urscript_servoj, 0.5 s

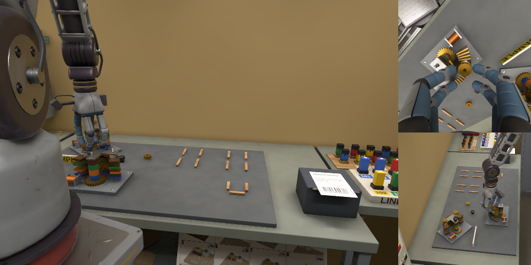R joints -33 35 118 0 28 -32, 637 259 118, -1 0 -100, 42 91 -1, 30, tips 18 -23 146, 18 23 147, -18 23 146, -18 -23 147. Torso joints 498. Base. Camera 84 -312 388, 87 38 -31, 40 -92 1
servoj([-0.5705, 0.6023, 2.0638, 0.0004, 0.4845, -0.5661])
rq_move(194)
set_thumb([0.018, -0.023, 0.146])
set_index([0.018, 0.023, 0.147])
set_middle([-0.018, 0.023, 0.146])
set_ring([-0.018, -0.023, 0.147])
set_torso([0.498])
set_base([0.000, 0.000, 0.0000])

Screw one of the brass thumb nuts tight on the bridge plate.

servoj([-0.6062, 0.6132, 2.0388, 0.0018, 0.4993, -1.7239])
set_thumb([0.018, -0.024, 0.146])
set_index([0.018, 0.024, 0.147])
set_ring([-0.018, -0.023, 0.146])
